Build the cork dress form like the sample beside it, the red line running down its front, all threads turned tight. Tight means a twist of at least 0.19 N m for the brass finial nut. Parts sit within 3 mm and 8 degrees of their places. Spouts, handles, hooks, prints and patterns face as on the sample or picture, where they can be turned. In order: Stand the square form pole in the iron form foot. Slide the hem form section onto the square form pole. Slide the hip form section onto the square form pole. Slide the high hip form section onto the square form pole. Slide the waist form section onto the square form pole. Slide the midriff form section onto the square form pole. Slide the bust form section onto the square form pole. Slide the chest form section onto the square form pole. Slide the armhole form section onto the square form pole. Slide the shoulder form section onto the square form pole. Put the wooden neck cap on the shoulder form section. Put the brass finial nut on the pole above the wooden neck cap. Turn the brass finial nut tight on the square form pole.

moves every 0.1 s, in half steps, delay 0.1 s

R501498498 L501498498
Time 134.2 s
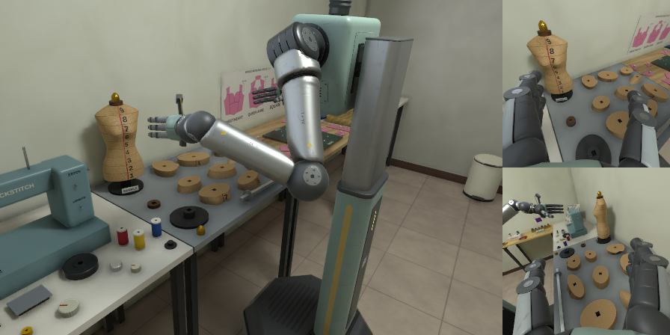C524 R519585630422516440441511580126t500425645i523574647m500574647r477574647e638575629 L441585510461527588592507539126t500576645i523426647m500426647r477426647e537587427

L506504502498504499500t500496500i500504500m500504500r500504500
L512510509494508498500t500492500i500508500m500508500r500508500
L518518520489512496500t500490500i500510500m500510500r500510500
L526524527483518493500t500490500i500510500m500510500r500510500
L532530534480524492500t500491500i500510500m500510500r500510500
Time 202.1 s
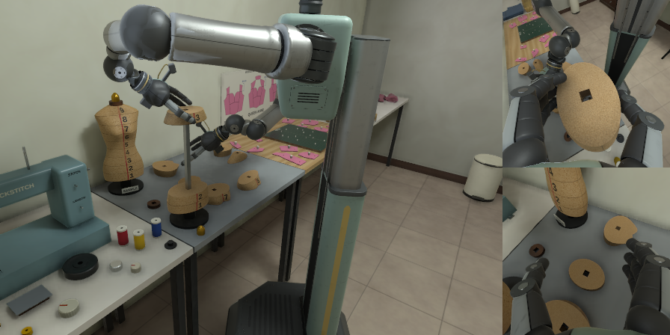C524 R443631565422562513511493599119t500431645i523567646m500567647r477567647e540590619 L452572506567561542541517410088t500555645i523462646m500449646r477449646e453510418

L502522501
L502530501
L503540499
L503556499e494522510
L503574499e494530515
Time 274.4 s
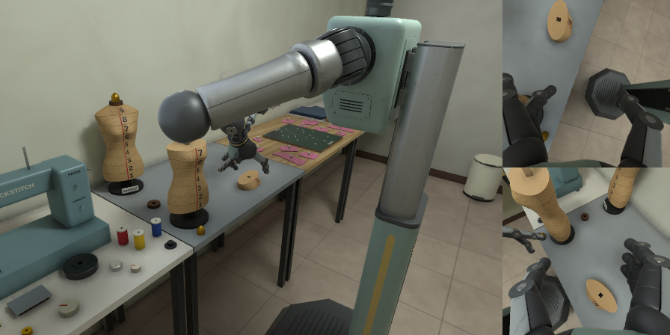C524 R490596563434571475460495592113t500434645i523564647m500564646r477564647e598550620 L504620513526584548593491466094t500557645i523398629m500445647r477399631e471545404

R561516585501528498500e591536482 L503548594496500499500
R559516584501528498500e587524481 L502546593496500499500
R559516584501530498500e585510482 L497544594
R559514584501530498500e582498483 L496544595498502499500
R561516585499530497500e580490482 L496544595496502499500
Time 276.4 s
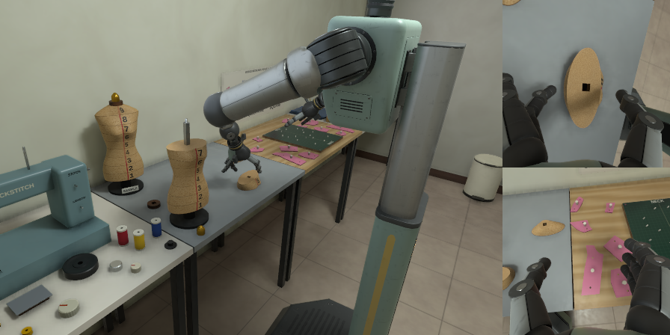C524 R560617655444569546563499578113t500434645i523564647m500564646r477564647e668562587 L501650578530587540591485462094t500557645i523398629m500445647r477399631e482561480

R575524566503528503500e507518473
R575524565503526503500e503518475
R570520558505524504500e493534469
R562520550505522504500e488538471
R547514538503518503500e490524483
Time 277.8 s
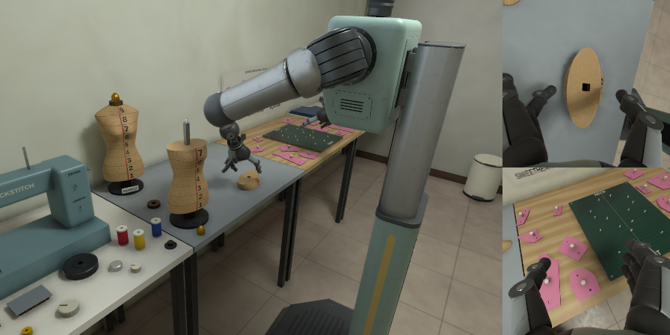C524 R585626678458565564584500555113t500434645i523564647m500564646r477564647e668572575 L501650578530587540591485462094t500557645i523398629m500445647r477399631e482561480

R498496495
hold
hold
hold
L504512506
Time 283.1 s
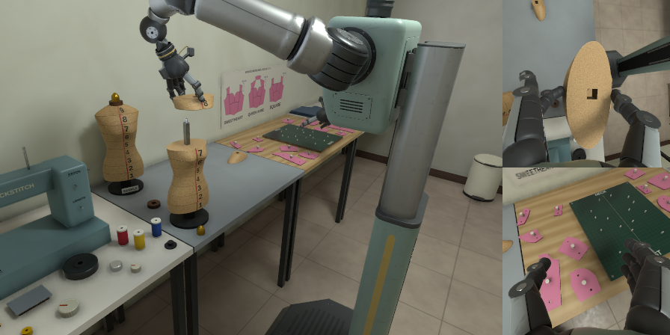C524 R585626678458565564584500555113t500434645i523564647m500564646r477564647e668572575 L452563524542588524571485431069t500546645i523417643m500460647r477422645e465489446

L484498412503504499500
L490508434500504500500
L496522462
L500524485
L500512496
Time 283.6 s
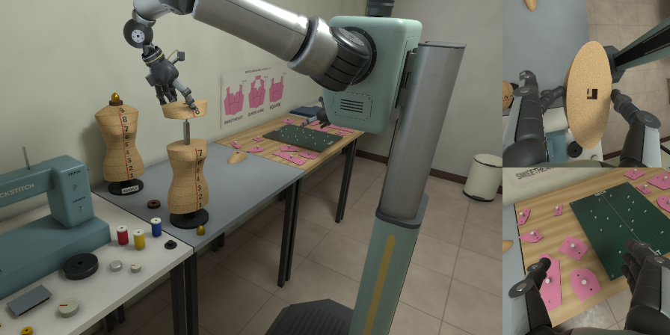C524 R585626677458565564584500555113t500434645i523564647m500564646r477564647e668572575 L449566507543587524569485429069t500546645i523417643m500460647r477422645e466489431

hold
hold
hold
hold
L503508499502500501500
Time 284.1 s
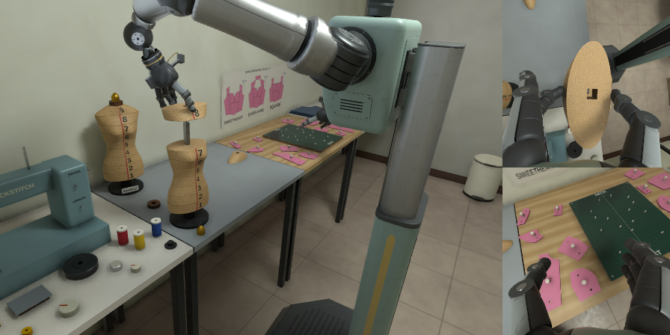C524 R585626678458565564584500555113t500434645i523564647m500564646r477564647e668572575 L449567507543587524569485429069t500546645i523417643m500460647r477422645e465490430

L504518500
L503522497501500503500
L501522496
L501520496
L501522498
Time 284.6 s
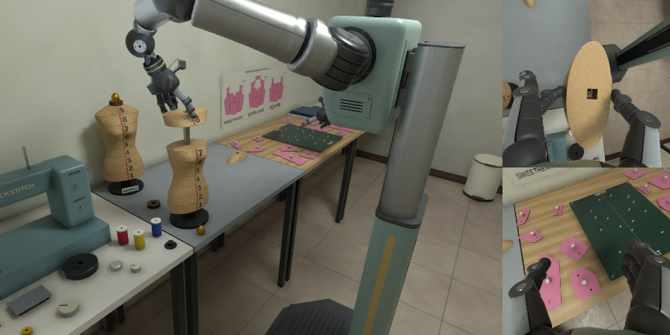C524 R585626678458565564584500555113t500434645i523564647m500564646r477564647e668572575 L450572507542587524569487429069t500546645i523417643m500460647r477422645e465492429

L501532498
L501544498
L501552496
L501554496
L501546496e494520509
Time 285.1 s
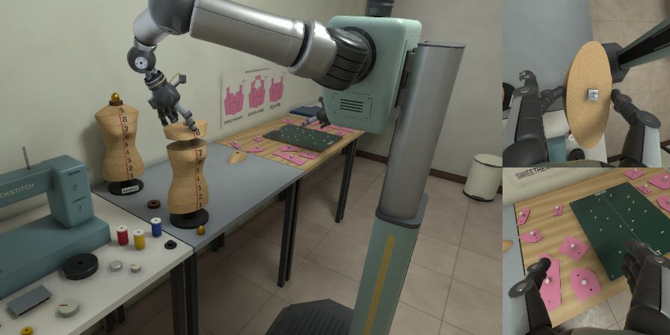C524 R585626678458565564584500555113t500434645i523564647m500564646r477564647e668572575 L449584507542587524569486429069t500546645i523417643m500460647r477422645e463498429

L501532496e497510512
L503522499
L503516499
Lt500464492
L500506496
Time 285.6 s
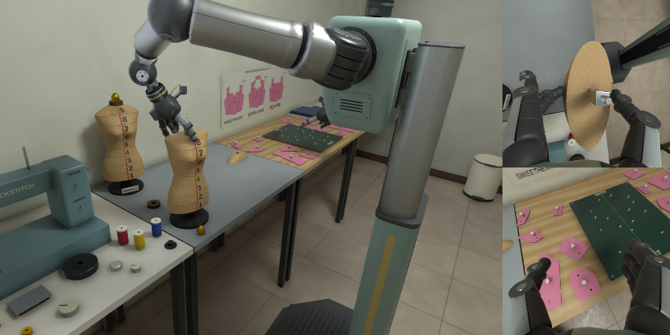C524 R585626678458565564584500555113t500434645i523564647m500564646r477564647e668572575 L450591507543587524569486429069t500547645i523417643m500460647r477422645e462502430

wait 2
Lt500471495m500546483
Lt500475498i500497498m500534493
Lt500494504m500516501r500502500
Lt500514504i500502501m500484504r500503501
Lt500523501i500507503m500471501r500503501
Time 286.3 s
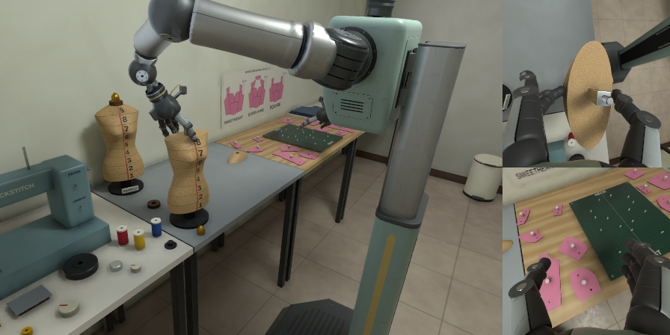C524 R585626678458565564584500555113t500434645i523564647m500564646r477564647e668572575 L450590508543587524569486429070t500549646i523417644m500460647r477423646e462502431

Lt500521498i500504501m500475499
Lt500517496i500502499m500483496
Lt500509497i500500499m500489497
Li500497498
Lt500503499i500499499
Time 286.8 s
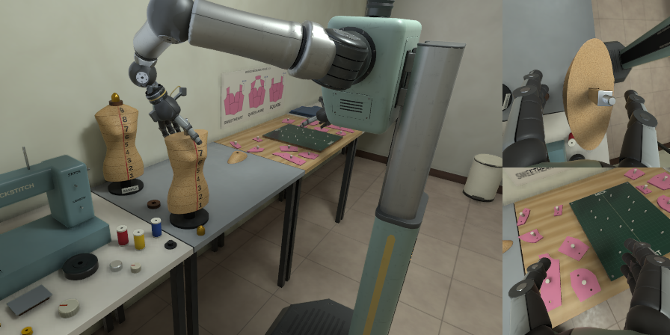C524 R585626678458565564584500555113t500434645i523564647m500564646r477564647e668572575 L449592507542587525569487429124t500573646i523427648m500431648r477426646e462502430

Rm500499500r500499500
R504502491500504500500t500503500i500496500m500496500r500496500 L498492495
R509506478501508498500t500507500i500492500m500492500r500493500 L492482488
R517512464501514496500t500510500i500490500m500490500r500490500 L484470481
R521516452502520494500t500510500i500489500m500489500r500489500 L478458474
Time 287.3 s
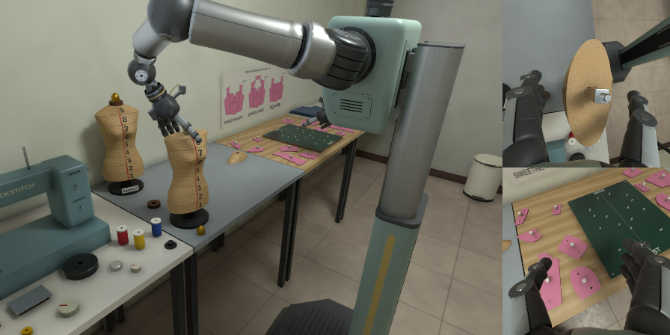C524 R586627676461565565585499553106t500437645i523561647m500560646r477560647e669573573 L449590507542587524569487429126t500576645i523426647m500426647r477426646e462501430

R525522443503526493500t500508500i500489500m500489500r500489500e507518449 L474452473
R530526436501530492500t500506500i500495500m500494500r500495500e506516448 L476454473
R531530433501532492500t500506500i500495500m500495500r500495500e504516452 L478460478
R531530433499532491500t500503500i500499500m500499500r500499500e501512464 L485470483
R530528436499530491500t500506501i500493500m500493500r500493500e500506483 L492482488
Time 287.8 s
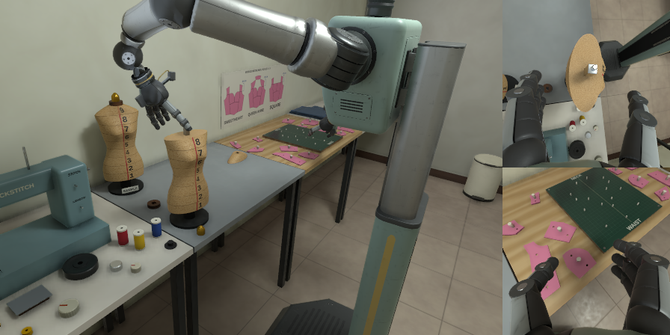C524 R593634660482566573595492530082t500447645i523548646m500547646r477548646e671577559 L442578500542587525569487429126t500576645i523426647m500426647r477426646e464495429

R527524444499526491500t500499500i500498500m500499500r500498500e497502501
R522518457500520494500t500502500e495500513
R516514470500516496500t500505499i500498500m500499500r500499500e493500517
R511508483499510497500t500504499i500501500m500501500r500501500e494502515 L503498499
Rt500502500
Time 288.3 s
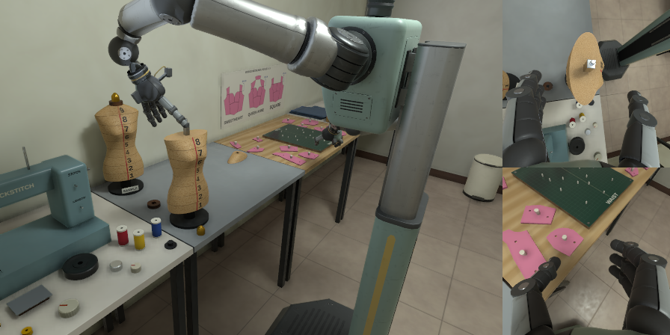C524 R600640647503568574599486509076t500451645i523544646m500544646r477544646e671578558 L441576499542587524569487429126t500576645i523426647m500426647r477426646e464494429

R503498499 L503498499
hold
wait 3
R501500503
hold
hold
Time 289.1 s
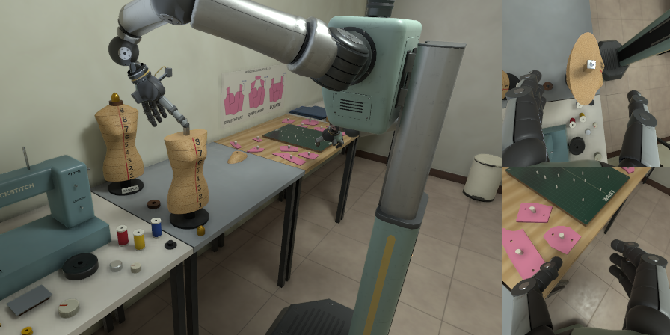C524 R601641646504568574599486508075t500453645i523545646m500545646r477545646e670578559 L441576499542587524569487429126t500576645i523426647m500426647r477426646e464494429

hold
R501492498 L503492499
R501478498e499482504 L503478499e500480504
R503464499e499466504 L501464498e500462504
R503458499e497460503 L501456498e500458506
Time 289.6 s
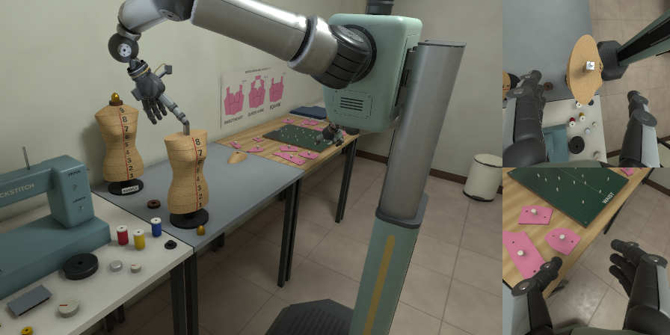C524 R600637647504568574599486508075t500453645i523545646m500545646r477545646e671577559 L441573499542587524569486429126t500576645i523426647m500426647r477426646e464492429

R503462499e497462503 L503460497e499462504
R501472498e495470502 L503472499e499470504
R501488498
L501498498
hold
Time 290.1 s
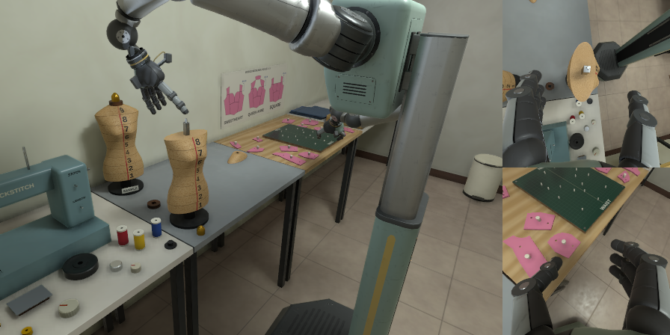C524 R601631646504568573599486508075t500453645i523545646m500545646r477545646e670568559 L441566499542587524569487429126t500576645i523426647m500426647r477426646e464483429

hold
hold
B500501502
B503506510
B508513524
B513522539
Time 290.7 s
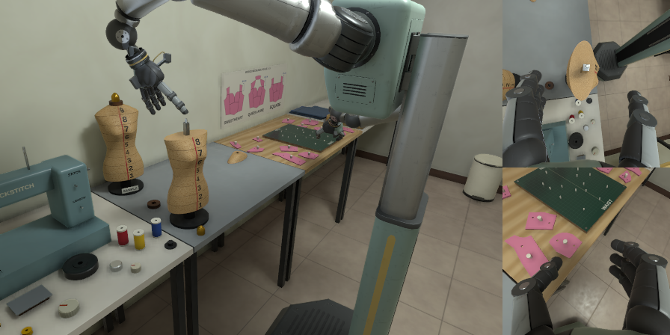C524 R598631646503568573599486509075t500453645i523545646m500545646r477545646e669568559 L440566497542587525570487430126t500576645i523426647m500426647r477426646e464483427

B516529551
B519535561
B520538567
B521540571
B520539570
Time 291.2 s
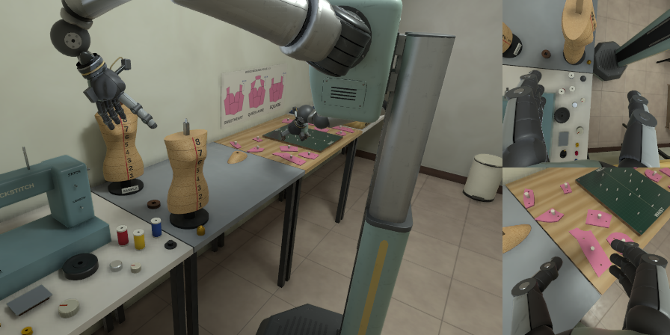C524 R548631634488568573595486528075t500453645i523545646m500545646r477545646e635568563 L423566455536587533582486445126t500576645i523426647m500426647r477426646e462483393

B519537567
B517533558
B515527548
B511519535
B507511522
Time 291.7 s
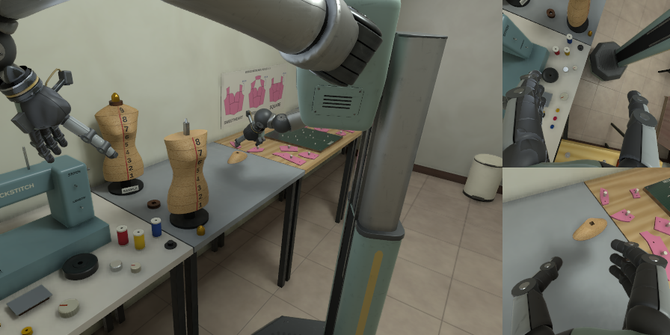C524 R496630607472567568586485549075t500453645i523545646m500545646r477545646e597568559 L416566404528587541593487465126t500576645i523426647m500426647r477426646e468483352

hold
hold
hold
hold
hold
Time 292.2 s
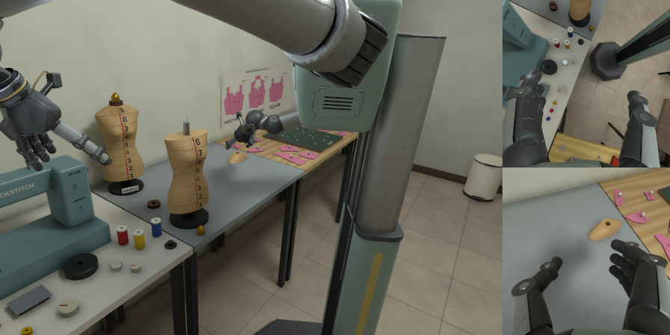C524 R489631603469568567584486553075t500453645i523545646m500545646r477545646e592568558 L417566398526587541594487469126t500576645i523426647m500426647r477426646e470483346

hold
hold
hold
hold
hold
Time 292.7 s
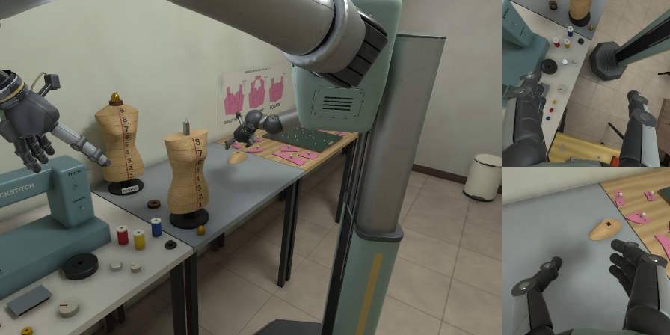C524 R488631602469568567584486553075t500453645i523545646m500545646r477545646e591568558 L416566397526587541594486469126t500576645i523426647m500426647r477426646e470483347

R500504511500506500500
R497510523500514500500
R497516535500522500500
R499520547500528500500
R499524556500534500500e439528512
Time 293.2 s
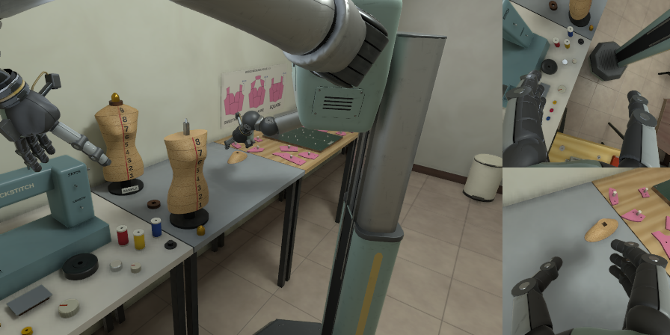C524 R488633607476568570588486544075t500453645i523545646m500545646r477545646e586572558 L416566397526587541594487469126t500576645i523426647m500426647r477426646e470483347

R499526562500536500500e429526515
R498526564500536500500e425524511
R499526562500538500500
R497526561500538500500
R496528563500538500500
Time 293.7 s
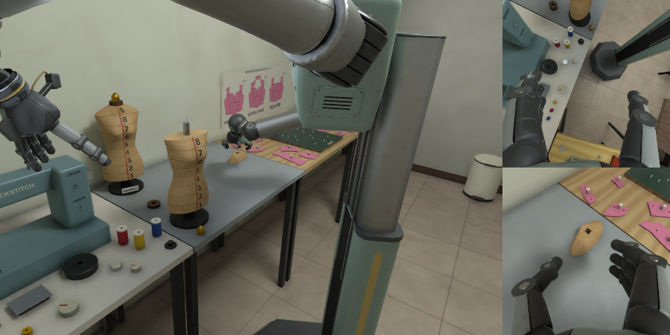C524 R488640624501568574598486512075t500453645i523545646m500545646r477545646e568579559 L416566397526587541594487469126t500576645i523426647m500426647r477426646e470483347

R497528566500538500500
R496526563500536500500
R497522557500532500500
R499520551500528500500e413492508
R500514539500522500500e427488510
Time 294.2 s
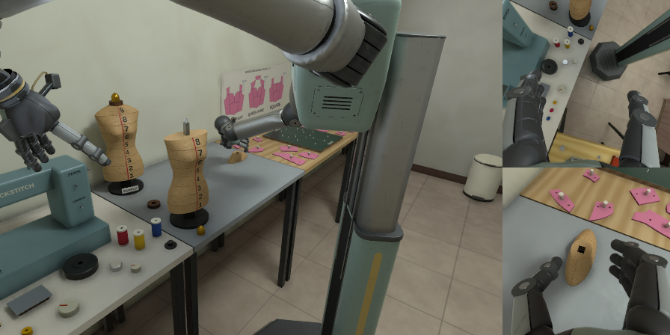C524 R487648642526568569597486478075t500453645i523545646m500545646r477545646e543583559 L416566397526587541594487469126t500576645i523426647m500426647r477426646e470483346

R500508526500516500500e444490506
R502504512500508500500
hold
hold
hold
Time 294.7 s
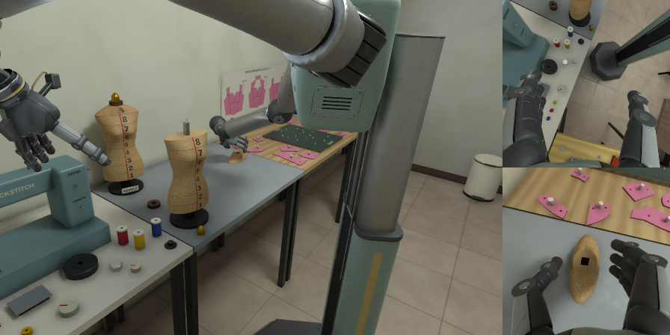C524 R487651648535568565593485466075t500453645i523545646m500545646r477545646e532581560 L416566397526587541594487469126t500576645i523426647m500426647r477426646e470483346

hold
hold
R501498496
hold
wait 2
R508508507
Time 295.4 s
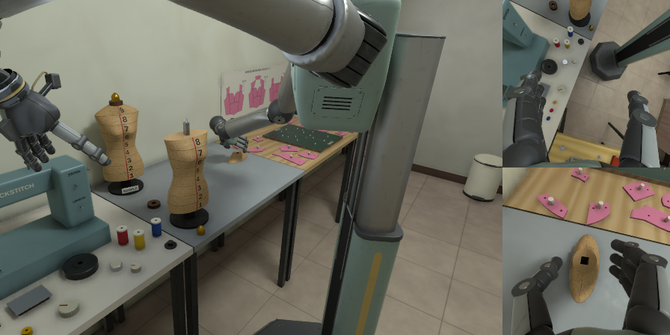C524 R487651648534568565593486466075t500453645i523545646m500545646r477545646e532581560 L416566397526587541594487469126t500576645i523426647m500426647r477426646e470483346

R511522515
R508532512
R504536506500500500500
R503534499
R501524498
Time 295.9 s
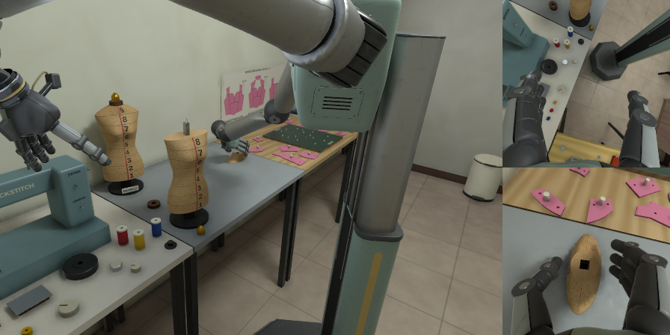C524 R489657650535568565593485466075t500453645i523545646m500545646r477545646e527580559 L416566397526587541594487469126t500576645i523426647m500426647r477426646e470483346

R501510498
R503500499500500500500
hold
hold
Rt500501500i500498500m500498500r500498500
Rt500505500i500495500m500494500r500495500
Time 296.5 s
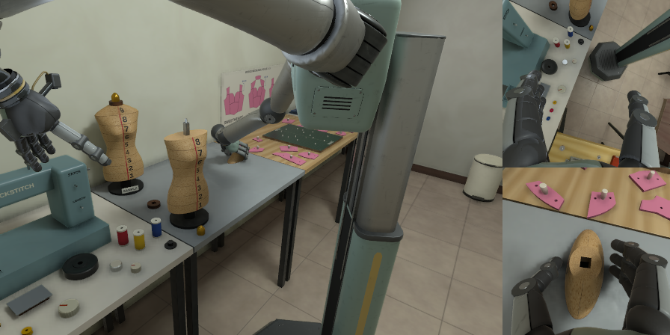C524 R489661650535567565593485466075t500453645i523545646m500545646r477545646e524580558 L416566397526587541594487469126t500576645i523426647m500426647r477426646e470483346

Rt500508500i500491500m500491500r500491500
Rt500511500i500489500m500489500r500489500
Rt500511500i500489500m500489500r500488500
Rt500512500i500489500m500489500r500488500
Rt500501500i500498500m500498500r500499500
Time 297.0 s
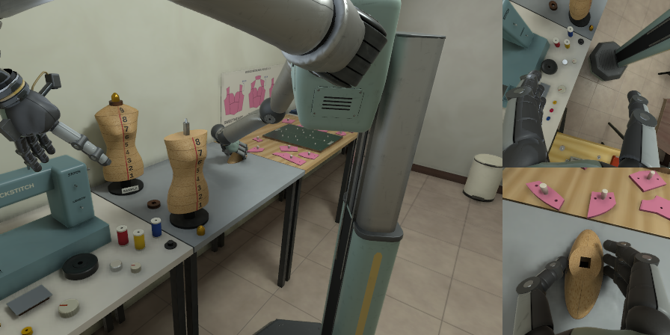C524 R489661650535567565593485466052t500463645i523532647m500532646r477533647e524580558 L416566397526587541594487469126t500576645i523426647m500426647r477426646e470483346

Rt500508498i500499499m500498499r500496499
Rt500517496i500496499m500494499r500492498
Rt500522494i500492498m500490498r500488497
R501496498
R503484499t500522494i500493499m500485497r500483497
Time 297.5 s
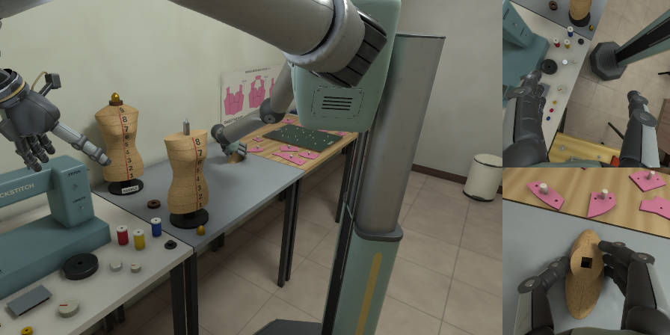C524 R489661650535567565593485466049t500466644i523525645m500533647r477534647e524580558 L416566397526587541594487469126t500576645i523426647m500426647r477426646e470483346

R503466499t500521495
R501448496500498500500
R496436490500494500500e548500515
R484436476500484500500e561500516
R472440461500472500500
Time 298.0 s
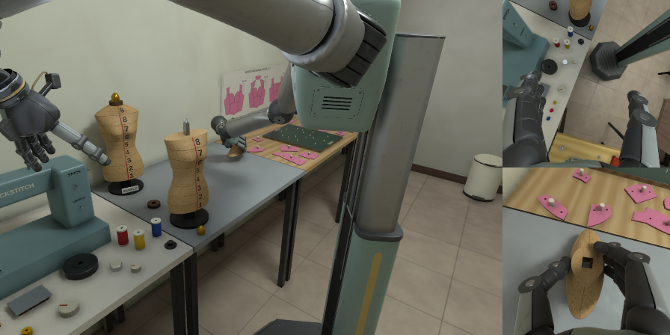C524 R487649649532568566594485469048t500467644i523520644m500533647r477534647e532581560 L416566397526587541594486469126t500576645i523426647m500426647r477426646e470483346

R466452450500464500500
R463458447500462500500
R464462449502464501500
R464464449502464501500
R464466449500462500500
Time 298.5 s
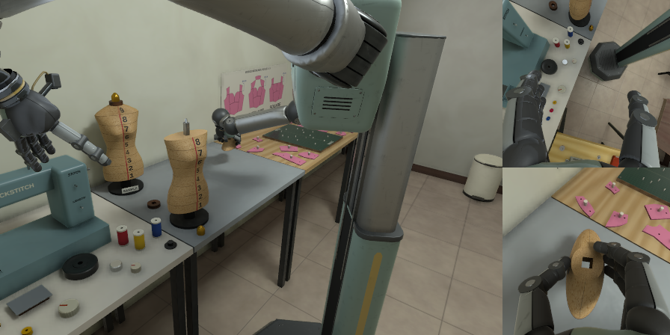C524 R477637635509567573599485502048t500467645i523519644m500533647r477534647e550581562 L416566397526587541594486469126t500576645i523426647m500426647r477426646e470483346

R464464449500462500500e542496497
R467462448500462500500e541496495
R469462449500462500500e537500489
R469462449500462500500e536506480
R471462450499462502500e531508476
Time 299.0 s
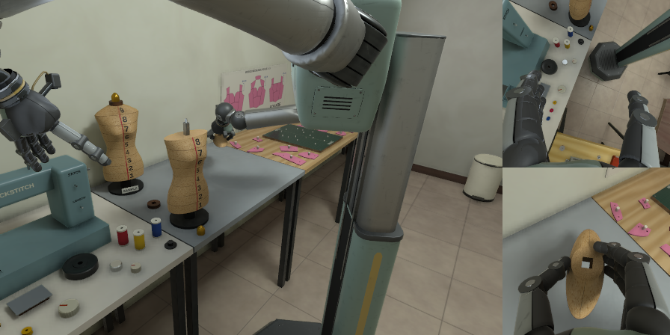C524 R466628621482568572591484537048t500467645i523519644m500533647r477535647e562580561 L416566397526587541594487469126t500576645i523426647m500426647r477426646e470483346

R471462448499462502500e530512469
R471462450500462500500
R471462448500462500500
R473460448500462500500
R474460447499462502500e501528442
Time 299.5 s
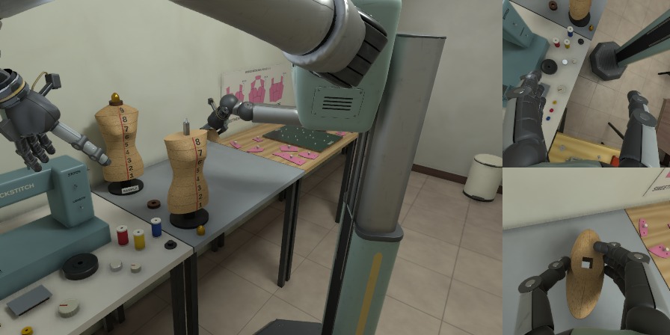C524 R457618606458568561572484567048t500467645i523519644m500533647r477534647e569584551 L416566397526587541594487469126t500576645i523426647m500426647r477426646e470483346

R476460447499462502500
R478460446500462500500
R477458445500462500500e456530442
R478460446500462500500e442524455
R479460444500460500500e432518475
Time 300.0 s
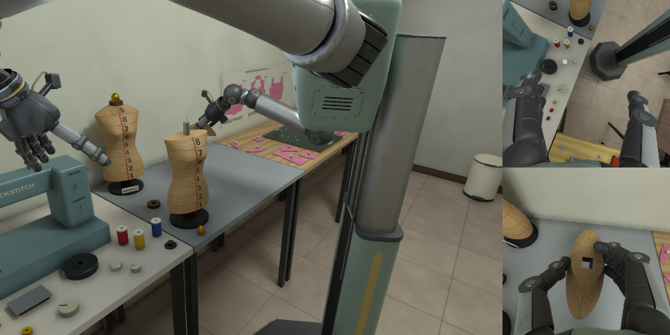C524 R450607591439567542544485588048t500467645i523519644m500533647r477534647e565591535 L416566397526587541594487469126t500576645i523426647m500426647r477426646e470483347

R482460443498460499500e431508507
R484458444498462499500e453492552
R485458445498462499500e488470594
R489458442498460499500t500520495m500484497r500482496e508454615
R490458438498460499500e514444615
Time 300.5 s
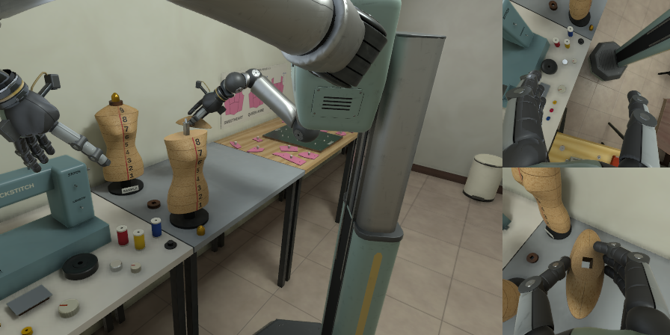C524 R444595575428567518510484598048t500467645i523519644m500533647r477534647e554591541 L416566397526587541594486469126t500576645i523426647m500426647r477426646e470483346

R493458432499462497500e512436610
R494458429499462497500e512426606
R497458428498460499500e510416603
R498456424498460499500e506406599
R502456419498460499500e498398592
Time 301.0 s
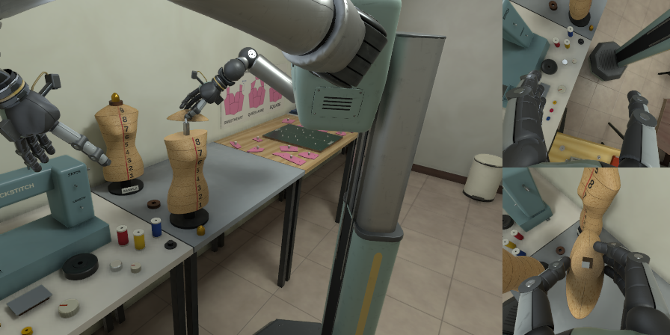C524 R443584556427568492475485596048t500467645i523519644m500533647r477534647e558573570 L416566397526587541594486469126t500576645i523426647m500426647r477426646e470483346

R506456414497460501500e487410570
R507458412497460501500e468438548
R509456407500460500500e454452535
R513456404500460500500e447456531
R517456403497460501500
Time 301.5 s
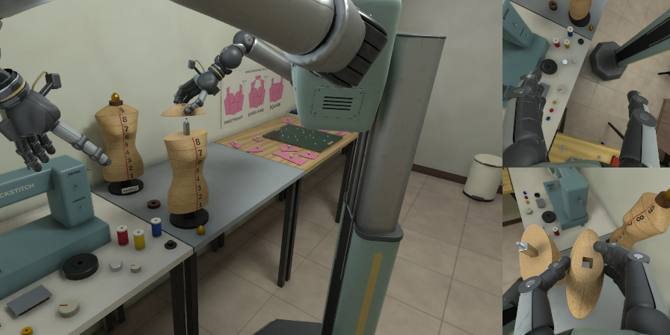C524 R444572532435568467443485581048t500467645i523519644m500533647r477534647e552553587 L416566397526587541594487469126t500576645i523426647m500426647r477426646e470483346

R521458403497462501500
R524462408498466499500
R523472421500472500500
R515496446499482502500
R509518471497490501500
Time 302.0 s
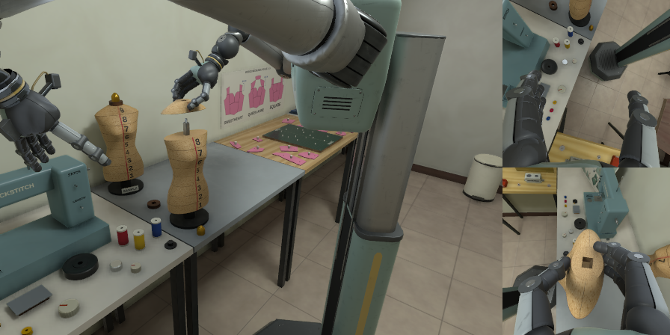C524 R450563509447568449422484560048t500467645i523519644m500533647r477534647e538543592 L416566397526587541594487469126t500576645i523426647m500426647r477426646e470483346

R506516490
hold
hold
R503500499
hold
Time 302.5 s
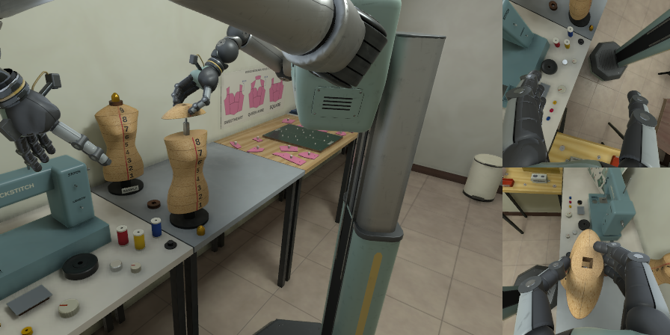C524 R450566507449567447420485558048t500467645i523519644m500533647r477534647e537545591 L416566397526587541594487469126t500576645i523426647m500426647r477426646e470483346

R504504500504498500500
R506508500508498501500
R506512500507500503500
R506516500506500502500
R506518500
